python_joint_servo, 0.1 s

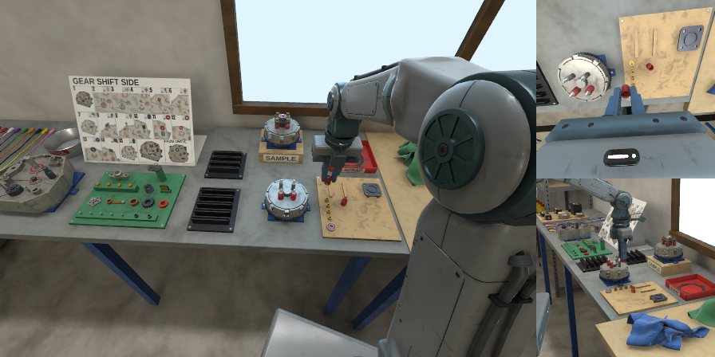R joints -29 16 -6 104 2 60 4, 482 183 147, 0 0 -100, 30 -95 0, 16. Torso joints 424. Base. Head 21 46. Camera -1 178 616, 65 24 -72, 35 -94 0
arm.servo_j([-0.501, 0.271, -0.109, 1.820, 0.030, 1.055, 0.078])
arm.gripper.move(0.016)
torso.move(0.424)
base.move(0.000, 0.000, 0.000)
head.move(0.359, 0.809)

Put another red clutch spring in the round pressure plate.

arm.servo_j([-0.574, 0.315, -0.075, 1.756, 0.027, 1.073, 0.186])
arm.gripper.move(0.000)
head.move(0.356, 0.809)
